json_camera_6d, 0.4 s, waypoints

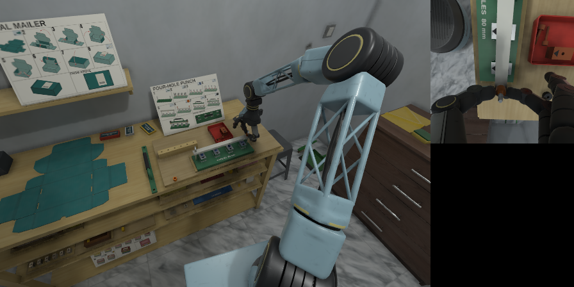R 179 -49 1069, -1 70 72, -40 -66 64, 18, tips 0 -25 157, 30 95 176, 0 17 160, -30 95 176. Camera 1636, 0 -70 -71
{"arm": {"position": [0.179, -0.049, 1.069], "rotation": [-0.916, 0.285, -0.282, -0.401, -0.660, 0.635], "gripper": 0.018, "thumb": [0.000, -0.025, 0.157], "index": [0.030, 0.095, 0.176], "middle": [0.000, 0.017, 0.160], "ring": [-0.030, 0.095, 0.176]}}

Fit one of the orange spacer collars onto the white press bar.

{"arm": {"position": [0.179, -0.067, 1.050], "rotation": [-0.916, 0.285, -0.282, -0.401, -0.660, 0.635], "gripper": 0.044, "thumb": [0.000, -0.036, 0.158], "index": [0.030, 0.117, 0.163], "middle": [0.000, 0.031, 0.160], "ring": [-0.030, 0.119, 0.162]}}
